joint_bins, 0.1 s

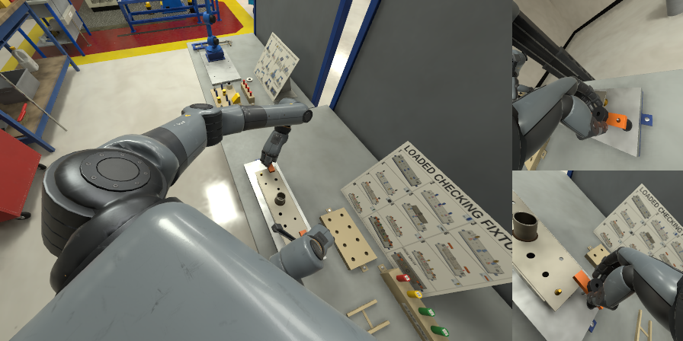R joints -15 16 -63 117 -41 -89 78, 321 -30 98, 0 0 -100, 94 -35 0, 29, tips 17 23 124, 25 68 124, 6 69 124, -14 42 56. L joints 54 37 -62 60 90 -105 -145, 535 258 97, 0 0 -100, 100 7 0, 29, tips 16 -24 123, 26 -70 125, 6 -69 124, -14 -43 57. Torso joints 836. Base. Camera 108 40 728, 46 31 -83, 56 -83 0

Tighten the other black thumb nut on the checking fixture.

136 148 126 138 147 146 107 101 128 123 127 129 131 128 128 131 128 128 127 129 123 132 138 129 136 137 153 99 128 132 128 129 125 128 128 125 128 128 128 129 128 128 128 128
